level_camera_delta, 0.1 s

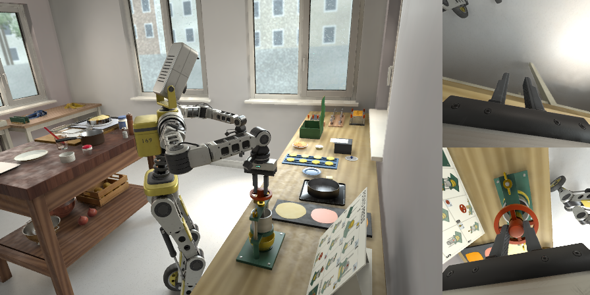R 113 545 999, 0 100 0, -91 0 40, 27. L 82 680 1713, 0 100 0, 35 0 94, 28. Base. Camera 807, -2 35 94, 100 6 0

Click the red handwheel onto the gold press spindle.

R500501500500500500473 L500500500 B500500500
